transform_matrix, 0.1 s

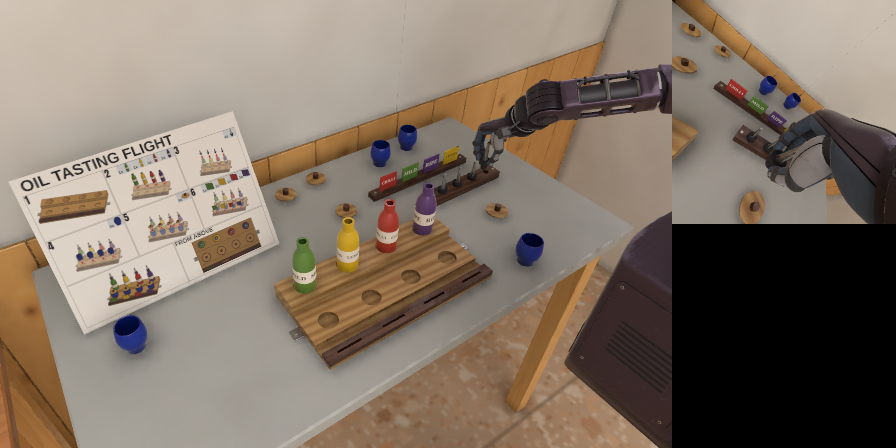R 543 -249 164, 1 0 -100, 99 -14 1, 16, tips 12 25 104, 20 54 105, 4 53 105, -8 36 47, -18 35 43. Base. Camera -26 515 766, 63 -41 -66, -55 -83 0
matrix: 0.137 0.990 0.006 0.543 0.991 -0.137 -0.001 -0.249 -0.001 0.006 -1.000 0.164; gripper: 0.016; thumb: 0.012 0.025 0.104; index: 0.020 0.054 0.105; middle: 0.004 0.053 0.105; ring: -0.008 0.036 0.047; little: -0.018 0.035 0.043
base: 0.000 0.000 0.000

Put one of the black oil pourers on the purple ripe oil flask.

matrix: 0.085 0.996 -0.003 0.534 0.996 -0.085 -0.001 -0.197 -0.001 -0.003 -1.000 0.186; gripper: 0.002; thumb: 0.014 0.040 0.099; index: 0.019 0.046 0.103; middle: 0.004 0.047 0.102
